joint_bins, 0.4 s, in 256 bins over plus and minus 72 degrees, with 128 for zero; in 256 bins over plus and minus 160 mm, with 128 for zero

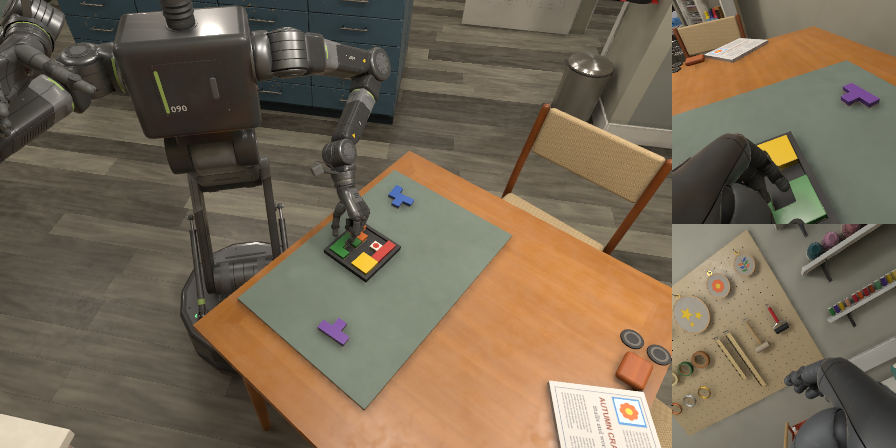R joints 87 35 -32 131 36 -105 120, 441 -134 1396, 72 64 -27, 70 -69 18, 96, tips 15 -12 123, 21 106 124, 4 106 125, -13 107 122, -28 104 102. L joints -51 48 5 135 -4 -44 94, 251 316 798, 26 -35 -90, -80 -59 0, 16, tips 15 -24 124, 15 -69 125, 6 -43 72, -10 -41 66, -21 -40 59. Torso joints 326. Base. Camera 1045 156 1751, -66 12 -74, 18 98 0

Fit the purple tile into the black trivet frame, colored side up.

128 128 128 128 128 128 128 255 128 128 128 128 128 128 128 128 128 128 128 128 128 128 128 141 160 123 120 153 145 122 98 128 141 128 128 115 128 129 128 129 128 128 128 128 128 128 128 128 128 128
